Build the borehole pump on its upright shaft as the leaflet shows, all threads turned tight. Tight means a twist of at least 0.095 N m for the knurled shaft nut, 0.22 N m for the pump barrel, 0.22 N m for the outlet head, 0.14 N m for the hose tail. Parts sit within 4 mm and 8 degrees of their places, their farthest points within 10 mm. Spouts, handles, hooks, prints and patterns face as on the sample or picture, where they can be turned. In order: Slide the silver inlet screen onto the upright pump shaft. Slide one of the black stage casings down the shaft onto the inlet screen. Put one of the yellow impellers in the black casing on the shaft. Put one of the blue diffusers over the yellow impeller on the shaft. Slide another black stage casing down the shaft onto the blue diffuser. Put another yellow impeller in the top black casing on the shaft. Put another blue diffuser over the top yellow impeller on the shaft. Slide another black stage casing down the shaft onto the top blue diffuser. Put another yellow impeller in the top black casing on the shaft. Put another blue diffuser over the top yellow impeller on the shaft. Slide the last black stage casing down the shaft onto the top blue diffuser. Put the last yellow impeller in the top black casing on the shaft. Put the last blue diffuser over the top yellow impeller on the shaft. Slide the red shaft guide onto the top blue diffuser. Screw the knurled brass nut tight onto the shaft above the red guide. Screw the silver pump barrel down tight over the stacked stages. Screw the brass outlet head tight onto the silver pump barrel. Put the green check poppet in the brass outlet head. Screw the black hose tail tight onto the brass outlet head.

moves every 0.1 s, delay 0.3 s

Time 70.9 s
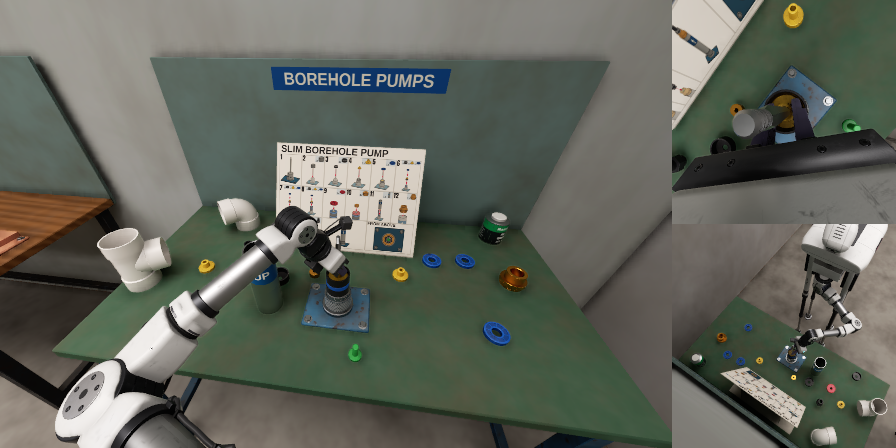C537 R504624368537586535569500427035e426602284 E505536

R493496494
R488490488e494501488
R484484481
R492485478500500500540
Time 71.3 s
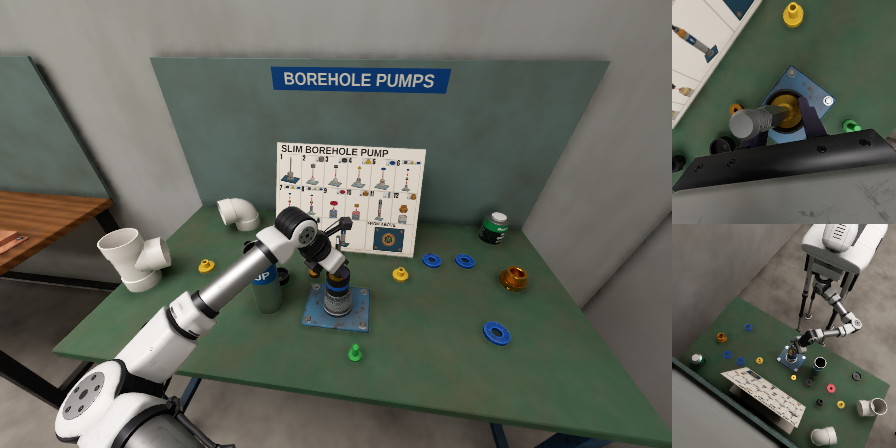C537 R503624367536586535569500428040e425602282 E505536

R510492479500501500540
R529499481500501500540
R542504483499500500540
R549506483500500500534
